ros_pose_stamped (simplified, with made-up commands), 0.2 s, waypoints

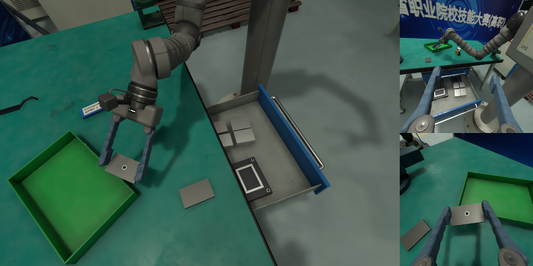R 633 -546 899, 62 -46 -64, -49 -86 13, 79. L 445 123 1096, -21 -93 -30, -97 23 0, 124. Camera 850 -355 1351, -52 0 -85, 13 99 -8
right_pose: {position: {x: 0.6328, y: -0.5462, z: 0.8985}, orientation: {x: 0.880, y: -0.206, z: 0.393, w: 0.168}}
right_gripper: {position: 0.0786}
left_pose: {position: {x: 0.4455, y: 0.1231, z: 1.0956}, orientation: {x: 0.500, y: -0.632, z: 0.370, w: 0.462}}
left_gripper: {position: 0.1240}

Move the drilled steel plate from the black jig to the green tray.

right_pose: {position: {x: 0.6436, y: -0.6140, z: 0.8956}, orientation: {x: 0.878, y: -0.219, z: 0.397, w: 0.150}}
right_gripper: {position: 0.0688}
left_pose: {position: {x: 0.4454, y: 0.1231, z: 1.0957}, orientation: {x: 0.500, y: -0.632, z: 0.369, w: 0.463}}
